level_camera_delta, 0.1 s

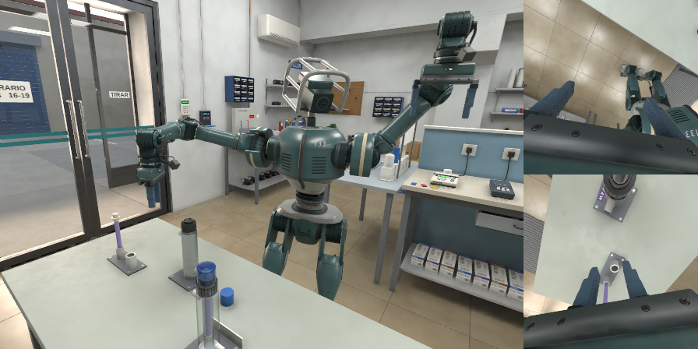R -351 332 848, 0 100 0, 1 0 -100, 36. L 472 23 739, 0 100 0, -92 0 38, 110. Base. Camera 593, 1 26 96, 100 -2 0

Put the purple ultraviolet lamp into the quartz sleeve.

R449501517500500501500 L500500500
